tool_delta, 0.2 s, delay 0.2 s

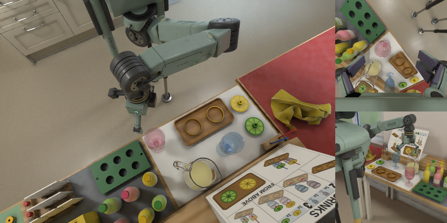R -86 601 235, 0 100 0, 17 0 99, 120. Base. Camera 905, -1 93 37, 100 1 0

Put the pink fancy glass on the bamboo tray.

R411496489500499470500 B500500500
